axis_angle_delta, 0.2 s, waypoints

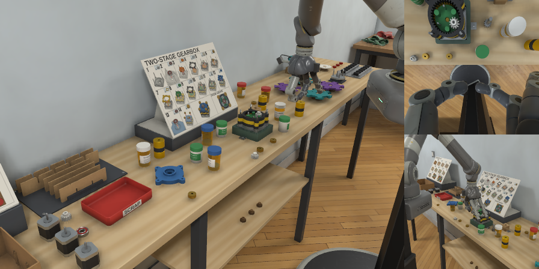R 351 -236 162, 0 0 -100, -55 -83 0, 14, tips 0 -20 158, 30 122 159, 0 18 160, -30 124 157. Base. Camera 528 1116 647, 12 -89 -44, -99 -15 1

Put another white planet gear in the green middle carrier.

position: 3.3 4.2 -2.3; rotation: 0.00 0.00 -1.00 6.0; gripper: 1.4; thumb: 0.0 0.0 0.0; index: 0.0 0.4 -0.4; middle: 0.0 -0.1 0.0; ring: 0.0 0.0 0.0
